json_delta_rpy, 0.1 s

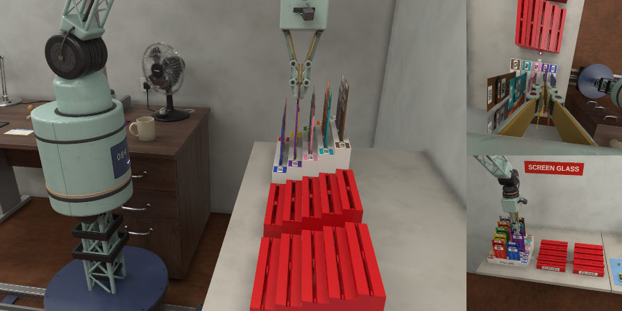R 730 -73 270, 1 -2 -100, -100 0 -1, 1. Base. Camera 730 -1137 535, -16 90 -40, 99 17 0

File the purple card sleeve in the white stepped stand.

{"arm": {"position": {"x": 0.8, "y": 5.8, "z": -5.4}}}
